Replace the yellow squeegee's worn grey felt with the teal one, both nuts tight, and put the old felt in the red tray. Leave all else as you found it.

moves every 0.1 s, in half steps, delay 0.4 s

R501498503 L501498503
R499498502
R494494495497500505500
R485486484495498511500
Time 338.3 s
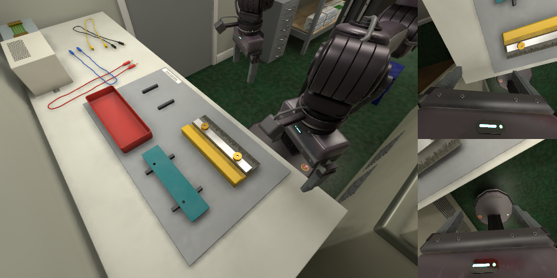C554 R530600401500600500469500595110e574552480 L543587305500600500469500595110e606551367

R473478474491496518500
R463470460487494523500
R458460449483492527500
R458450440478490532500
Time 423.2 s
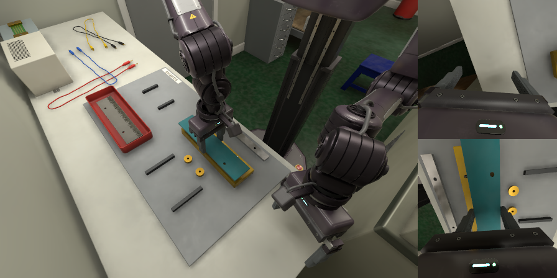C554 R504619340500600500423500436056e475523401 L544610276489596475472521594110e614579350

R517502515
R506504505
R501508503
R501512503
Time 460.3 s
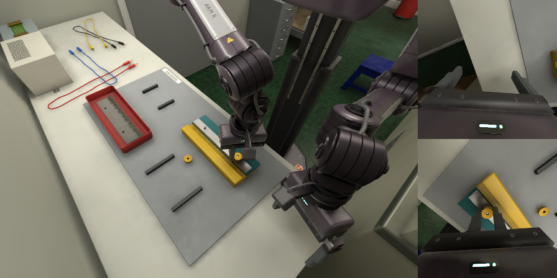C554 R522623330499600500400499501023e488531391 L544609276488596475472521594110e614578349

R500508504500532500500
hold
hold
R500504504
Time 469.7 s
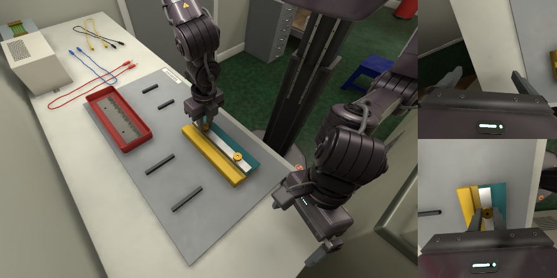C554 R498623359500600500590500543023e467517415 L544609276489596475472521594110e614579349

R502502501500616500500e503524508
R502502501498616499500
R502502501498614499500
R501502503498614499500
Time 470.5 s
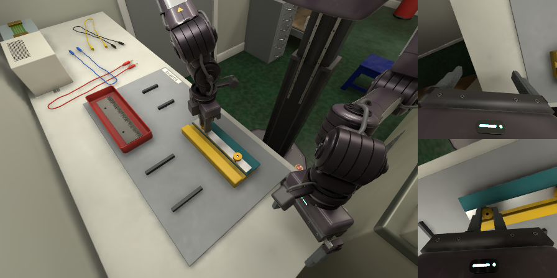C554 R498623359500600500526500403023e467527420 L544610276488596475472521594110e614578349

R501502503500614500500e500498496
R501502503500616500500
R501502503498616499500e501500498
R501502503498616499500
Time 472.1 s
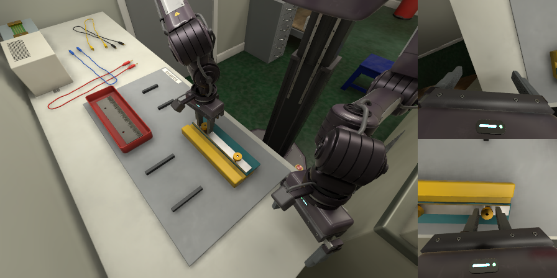C554 R498624359500600500428500569035e468532422 L544610276489596475472521594110e614578349

R500496500499390502500
R501498503499388502500
R501498503500388500500e498476486
R502498501500388500500
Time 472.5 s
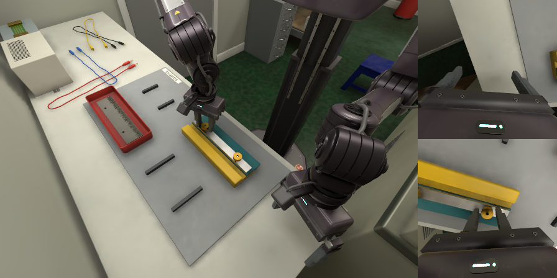C554 R498623359500600500404500530035e467528421 L544609276489596475472521594110e614578349

R502498501499388502500
R502500501500390500500e501476483
R501500503502390501500
R502498501499388502500
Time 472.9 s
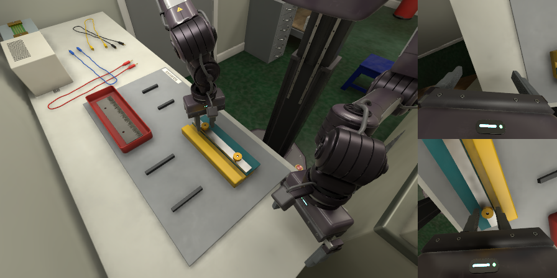C554 R498623359500600500415500447035e467523419 L544609276489596475472521594110e614579349

R502498501500388500500e501472483
R501498503500388500500
R502498501500388500500
R502498501500388500500e504470482
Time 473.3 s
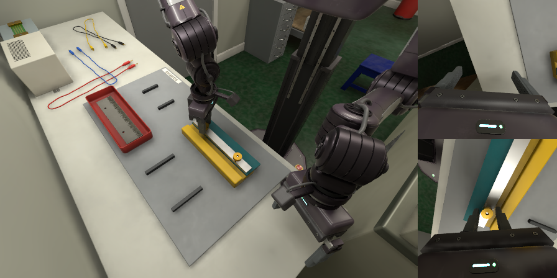C554 R498623359500600500484500401035e467517416 L544609276489596475472521594110e614578349

R502498501499388502500 Le496498498
R501498503499390502500e505484489 Le496492500
R502498501500390500500e502496496 Le493494501
R500502504500388500500e500506500 Le495500497
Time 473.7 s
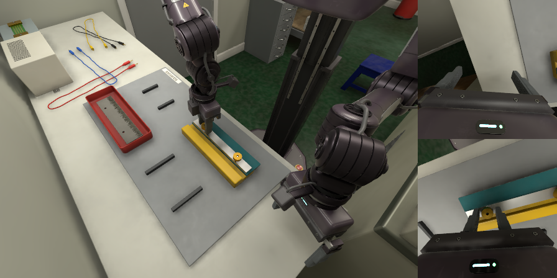C554 R498623359500600500564500423035e468511412 L544609276489596475472521594110e614579349

R499498502500388500500e501500498 Le496498494
R502498501500388500500e502500496 Le494498495
R502498501500396500465e502500496 Le495498496
R502498501500436500500
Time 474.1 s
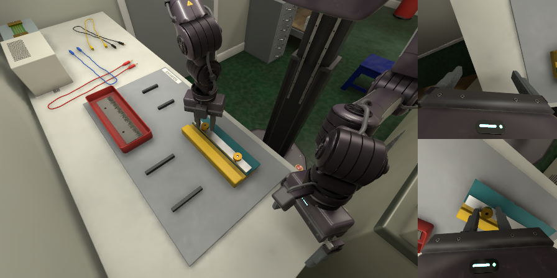C554 R498623359500600500600500498035e468508410 L544610276488596475472521594110e614578349

R502498501500480500500
hold
hold
hold
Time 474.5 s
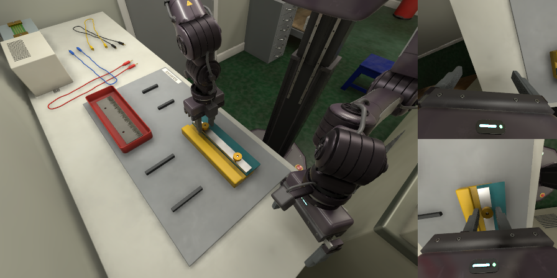C554 R498623359500600500572500570035e468508410 L544610276489596475472521594110e614578349

R499500502500508500500
R499500502500548500500
R499500502500590500500
R501500503500608500500
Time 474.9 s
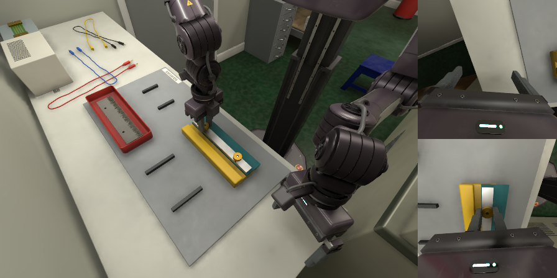C554 R498623359500600500569500572023e468508410 L544610276489596475472521594110e614578349

R501500503500610500500
R501502503500612500500
R501502503500612500500
R501502503500612500500
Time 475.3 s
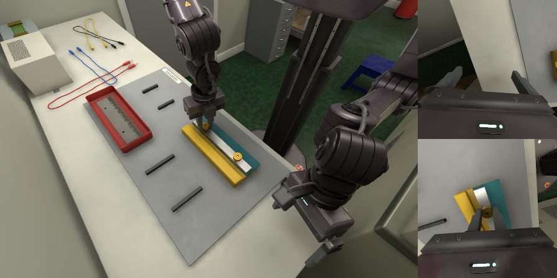C554 R498623359500600500597500523023e467513413 L544610276488596475472521594110e614578349

R501502503500612500500e500522509
R502502501500612500500
R504502502500612500500
R504502502498610499500
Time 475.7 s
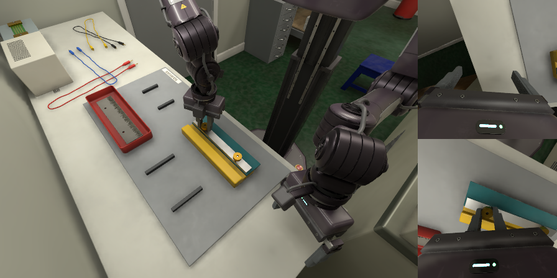C554 R498623359500600500581500442023e467519417 L544609276488596475472521594110e614578349

R504502502498610499500
R502502501498612499500e506524507
R502502501498612499500
R502502501498612499500
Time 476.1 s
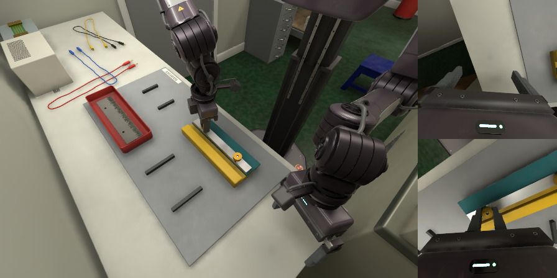C554 R498623359500600500509500400023e467525419 L544610276489596475472521594110e614579349

R502502501498612499500e503506499
R502502501498612499500e501496494
R502502501500612500500e500498496
R502502501500612500500e501502498
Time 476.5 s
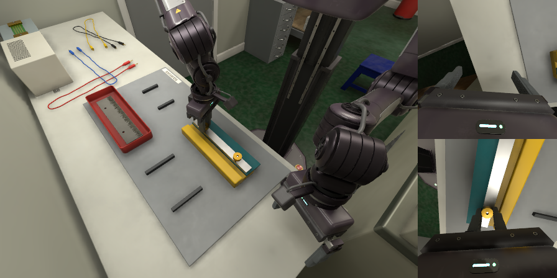C554 R498623359500600500431500428023e468530421 L544609276488596475472521594110e614578349

R502502501498612499500e503504499
R502502501498610499500e502500496
R500502500500604500512
R500502500500564500500
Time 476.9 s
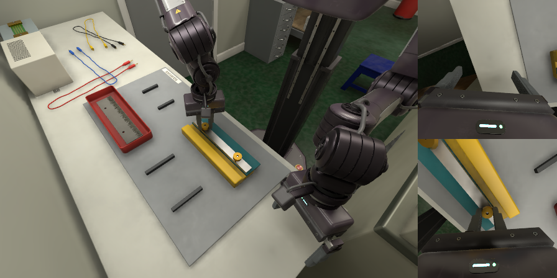C554 R498623359500600500400500505023e468529421 L544610276488596475472521594110e614578349

hold
hold
R502500501498500499500
R504498502
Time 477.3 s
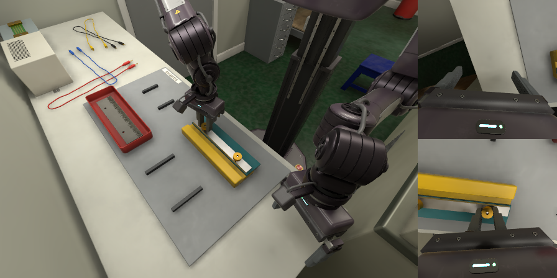C554 R498623359500600500427500568023e468530421 L544610276488596475472521594110e614578349

hold
hold
hold
hold
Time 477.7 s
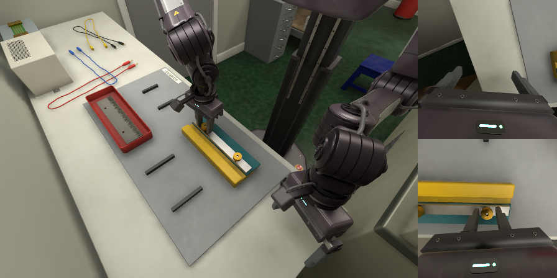C554 R497623359500600500428500570035e468530422 L544610276489596475472521594110e614578349

hold
hold
R503498499
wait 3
R501498503500452500500
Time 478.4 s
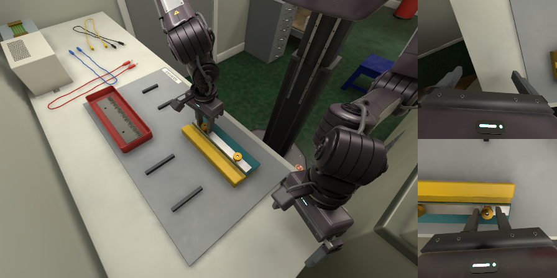C554 R498623359500600500428500569035e468531422 L544610276489596475472521594110e614578349

R501498503499404502500e498480486
R502498501499390502500
R502498501500390500500
R501498503502388501500e499476484
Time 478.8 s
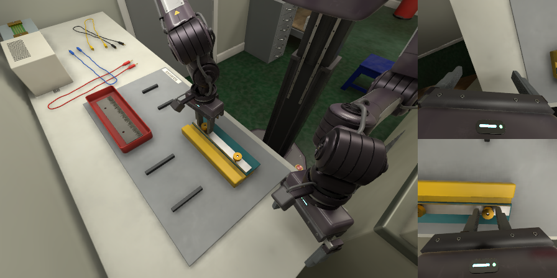C554 R498623359500600500418501558035e468530422 L544610276489596475472521594110e614578349

R501498503499388502500
R502498501500388500500e499474484
R504500502500388500500
R502498501499388502500
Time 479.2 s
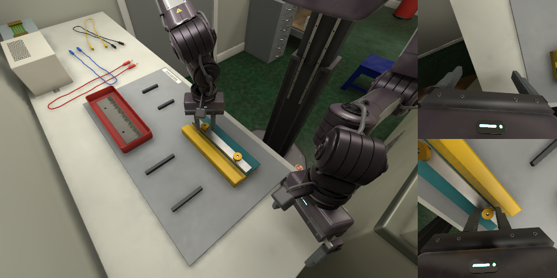C554 R498623359500600500403500477035e467525419 L544609276489596475472521594110e614578349

R501498503500388500500e502472481
R501498503500390500500
R500498500499390502500
R502498501499388502500
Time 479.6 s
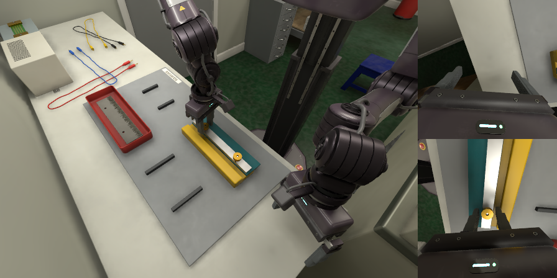C554 R498623359500600500454500411035e467519416 L544610276489596475472521594110e614578349

R502498501500388500500e505468480
R501500503500388500500
R502498501500390500500e505482485 Le494500499
R502498501500390500500e505492489
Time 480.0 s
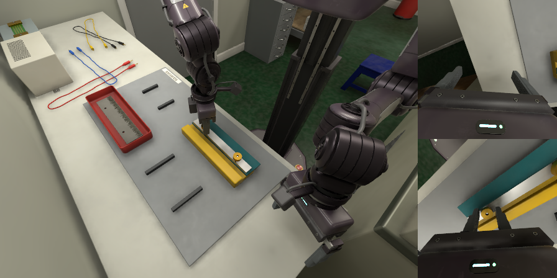C554 R498623359500600500537500407035e467513413 L544610276489596475472521594110e614578349

R501498503500388500500e502502496 Le495500497
R501498503499388502500
R501498503499390502500e502500496 Le495496497
R502498501500390500500e501508503
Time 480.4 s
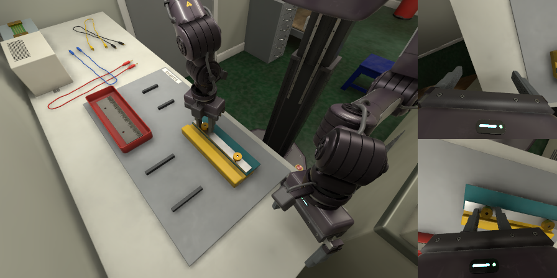C554 R498623359500600500594500467035e468508410 L544610276489596475472521594110e614579349

R499500502500396500465e500506500 Le494498499
R499500502500436500500
R501500503500478500500
R502498501
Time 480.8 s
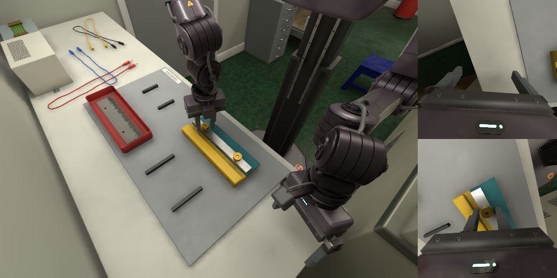C554 R498623359500600500587500549035e468508410 L544609276488596475472521594110e614578349

R502498501
hold
R502498501500508500500
R502498501500548500500
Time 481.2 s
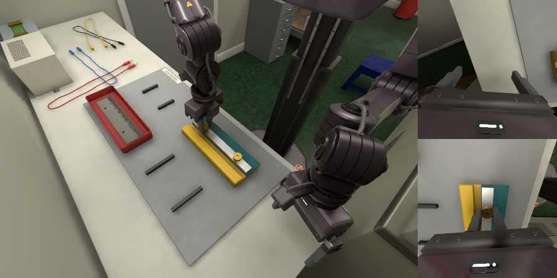C554 R498623359500600500569500572023e468508410 L544610276488596475472521594110e614578349

R502498501500590500500
R502500501500608500500
R502500501500612500500
R502500501500612500500
R502500501500612500500e499524511
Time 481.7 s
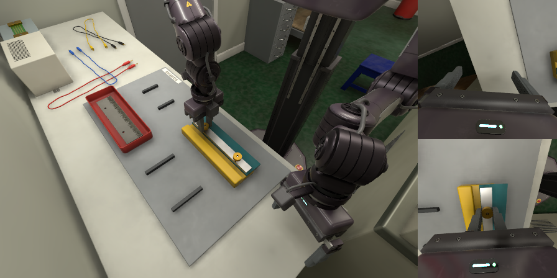C554 R498623359500600500585500552023e468511412 L544610276489596475472521594110e614578349

R502500501500610500500
R502500501500612500500
R502500501500612500500
R502500501500612500500
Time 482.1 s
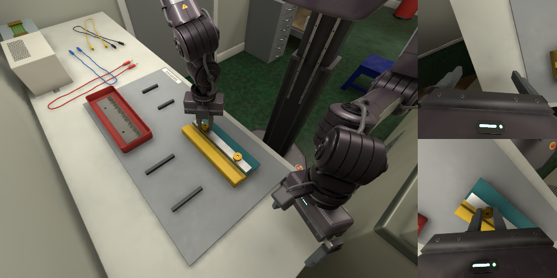C554 R498623359500600500595500470023e467517415 L544609276489596475472521594110e614578349

R502500501500612500500e503524508
R502500501498612499500
R503500499498612499500
R503500499500612500500e505520504
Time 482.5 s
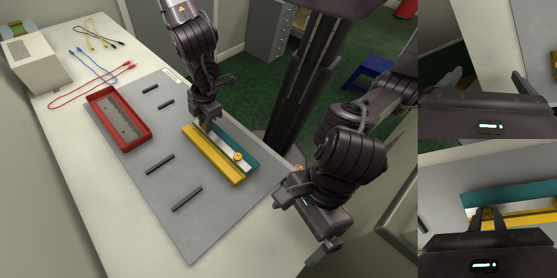C554 R498623359500600500540500408023e467524418 L544609276489596475472521594110e614578349

R503500499498610499500
R503500499498612499500e502504501
R503500499500612500500
R503500499500612500500e501502498
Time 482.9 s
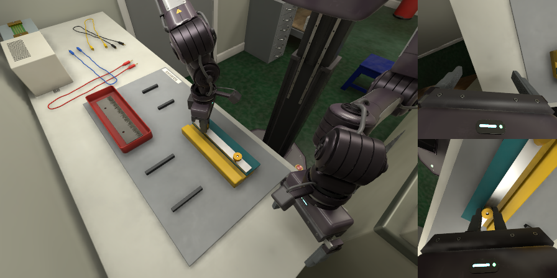C554 R498623359500600500457500410023e468528420 L544609276489596475472521594110e614578349

R502500501498612499500e499496497
R502500501498612499500e501500498
R502500501500612500500e502502496
R502500501500604500512
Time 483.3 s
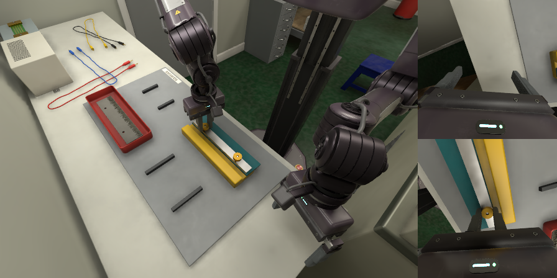C554 R498623359500600500404500473023e468530421 L544609276489596475472521594110e614578349

R502500501500564500500
hold
hold
hold
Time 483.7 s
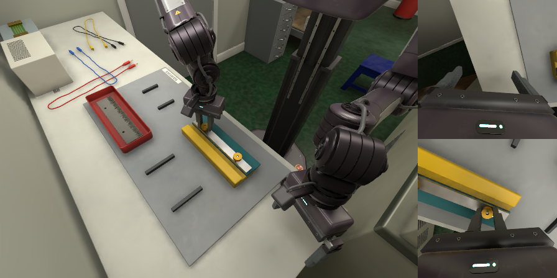C554 R498623359500600500416500555023e468530421 L544610276489596475472521594110e614578349

R502500501500500500500
R502498501500492500500e498492495
R502496501500452500500e497484492
R502496501499412502500
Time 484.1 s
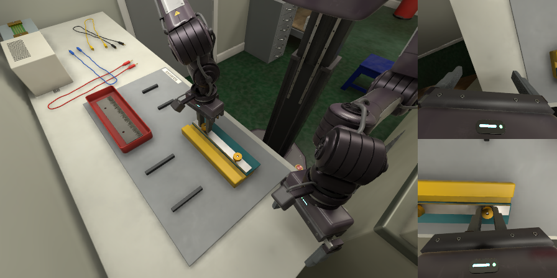C554 R498624359500600500428500569035e468531422 L544609276489596475472521594110e614578349

R502498501499394502500
R503500504500390500500e497478488
R501498503500390500500
R499498502500390500500
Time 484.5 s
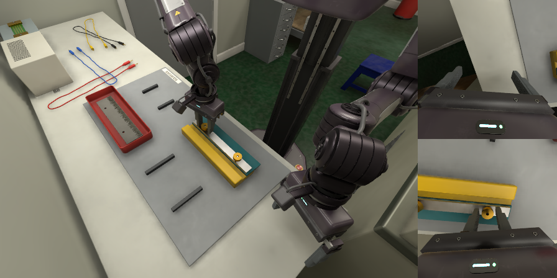C554 R498623358500600500413500549035e468528420 L544609276489596475472521594110e614578349

R502498501500390500500e499474484
R502498501500390500500
R502498501499390502500
R502498501499390502500
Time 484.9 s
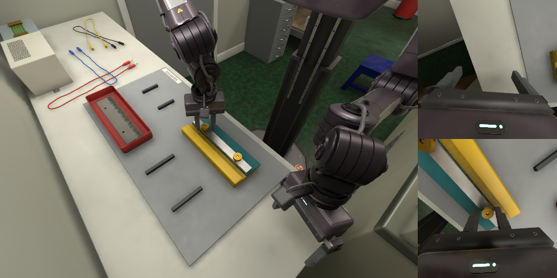C554 R498623359500600500405500468035e467524419 L544610276489596475472521594110e614578349

R501498503500390500500e503470479
R501500503500390500500
R502498501499390502500
R502498501500390500500
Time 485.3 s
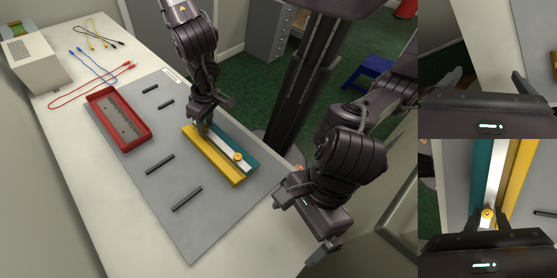C554 R498623359500600500461500408035e467518416 L544610276489596475472521594110e614578349

R502498501500390500500e509472476
R501500503500390500500e505480485 Le496500503
R501498503499390502500e504492491 Le496506503
R501498503499392502500e501502498 Le496504498
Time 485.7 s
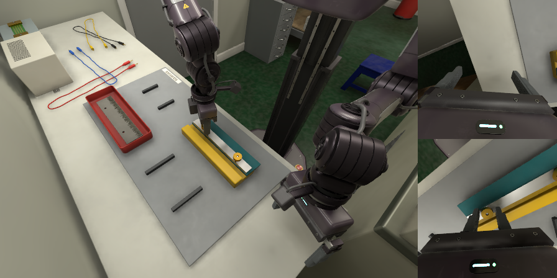C554 R498623359500600500544500410035e468512412 L544610276489596475472521594110e614578349

R502498501500390500500e502500496 Le495498497
R501500503500390500500e501504498 Le493498497
R502498501500390500500e501502498 Le495498496
R501498503500390500500e502500496 Le494498495
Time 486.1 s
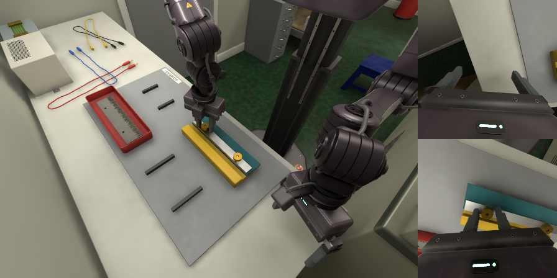C554 R498623359500600500596500473035e468509410 L544610276489596475472521594110e614579349

R502500501500390500500e501502498 Le494498495
R502500501500390500500e503500495 Le495498496
R501498503500390500500e501502498 Le495498496
R501498503499398502465
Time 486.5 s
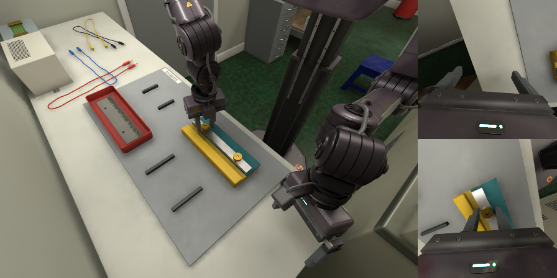C554 R498623359500600500584500554035e468509410 L544610276488596475472521594110e614578349

R501498503499438502500
R500498500500478500500
hold
hold
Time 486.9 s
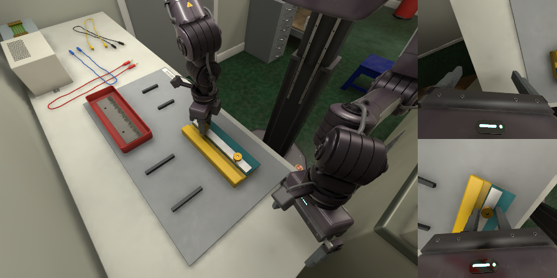C554 R498623359500600500517500599035e469508410 L544610276489596475472521594110e614578349

hold
hold
hold
R502500501500548500500
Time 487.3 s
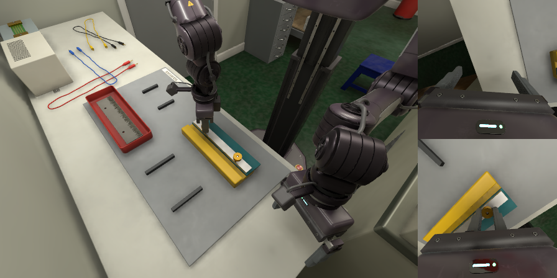C554 R498623359500600500498500600023e469507409 L544609276488596475472521594110e614578349

R502502501500596500500
R502504501500612500500
R501506503500612500500
R501506503500612500500
R501508503500614500500
R501508503498614499500
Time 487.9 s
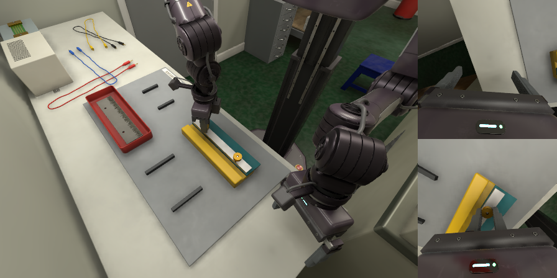C554 R498623359500600500543500590023e468512412 L544609276489596475472521594110e614578349

R501508503498612499500
R503508504500614500500
R503508504501614498500e503526508
R503508504499612497500
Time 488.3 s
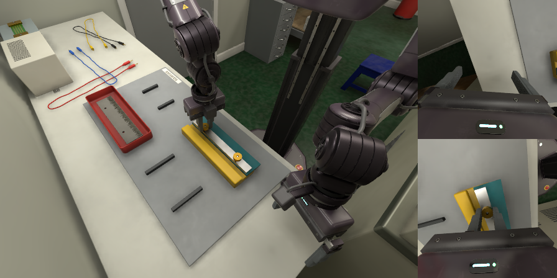C554 R498623359500600500596500527023e467519416 L544609276488596475472521594110e614578349

R504508502500612500500
R504508502500614500500
R504508502498614499500
R504508502498612499500
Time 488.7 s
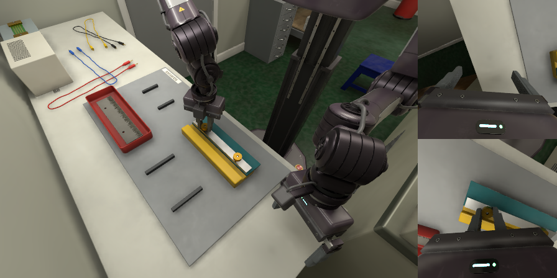C554 R498623359500600500583500444023e467524419 L544610276488596475472521594110e614578349

R504508502498612499500e506520505
R504508502498614499500e503506499
R504508502498614499500e503506499
R504508500499614497500e502502496
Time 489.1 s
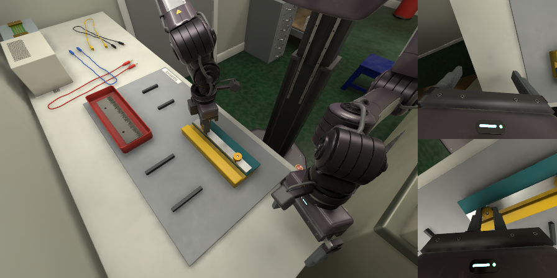C554 R498623359499600500512500401023e468530421 L544609276488596475472521594110e614578349

R504508500499612497500e501502498
R504508500498612499500e503506499
R503508499500610500500e501502498
R503508499500588500500
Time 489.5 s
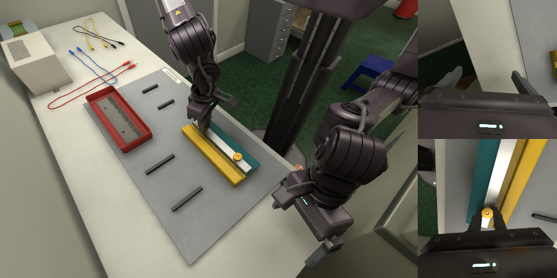C554 R498624359499600500433500426023e468530421 L544609276488596475472521594110e614578349

R503508499498566499500
R503508499498556499500e500500500
R502508501498554499500e499492493
R502506501500554500500
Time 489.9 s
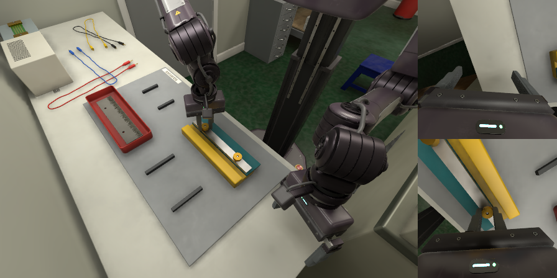C554 R498624359500600500400500499023e468530421 L544609276488596475472521594110e614578349

R502506501500548500500
R502506501500530500500
R502506501500514500500
hold
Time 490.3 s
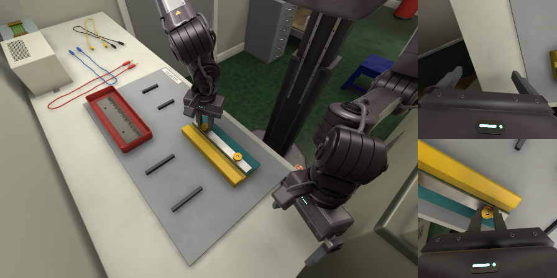C554 R498624359500600500408500540023e468530421 L544610276489596475472521594110e614578349

hold
R502502501
R502500501500502500513
R502498501
